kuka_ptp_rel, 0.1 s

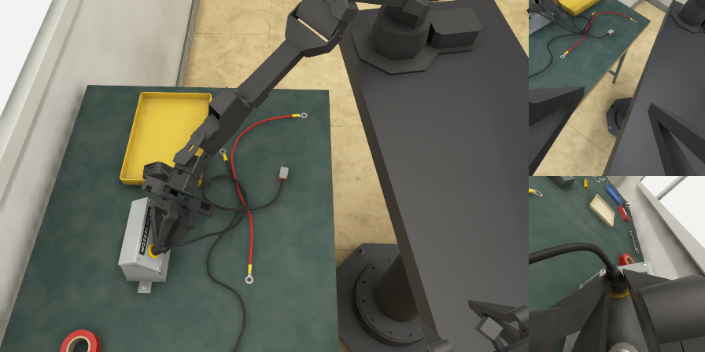R joints 33 59 54 97 26 10, 630 6 87, 48 83 -30, 52 1 85, 15. L joints 38 -32 130 34 51 127, 241 217 257, 15 -67 -73, -97 -22 0, 66. Camera 465 285 786, -4 -49 -87, -99 12 -2

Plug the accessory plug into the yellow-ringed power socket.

R: GRIP(45.7)
